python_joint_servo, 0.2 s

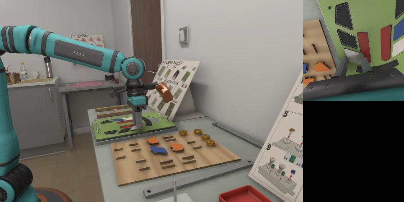R joints 38 -1 109 0 72 -21, 511 -350 36, 0 0 -100, 30 96 0, 36. Camera 112 -980 310, 58 78 -24, 79 -61 -4
arm.servo_j([0.660, -0.023, 1.904, -0.002, 1.258, -0.360])
arm.gripper.move(0.036)

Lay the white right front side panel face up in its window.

arm.servo_j([0.659, -0.022, 1.907, -0.002, 1.253, -0.359])
arm.gripper.move(0.032)
